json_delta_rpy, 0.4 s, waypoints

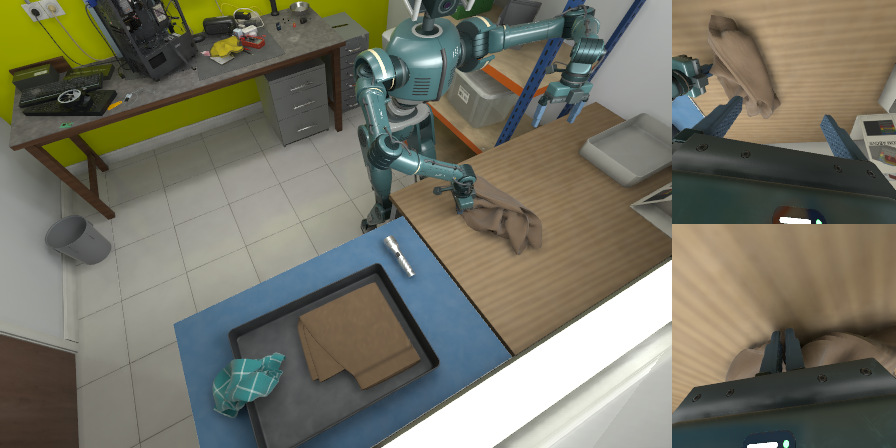R 468 -48 14, 6 19 -98, -94 33 1, 7. L 456 231 317, 17 -7 -98, 33 94 -1, 110. Base. Camera 910 -745 1021, -50 21 -84, 44 90 -4

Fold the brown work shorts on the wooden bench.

{"right": {"position": {"x": 0.0, "y": -1.6, "z": 11.0}, "rotation": {"roll": 0.5, "pitch": 0.3, "yaw": -0.9}, "grip": 0.04}, "left": {"position": {"x": 10.1, "y": -3.4, "z": -0.1}, "rotation": {"roll": -0.6, "pitch": -0.8, "yaw": -2.5}}}
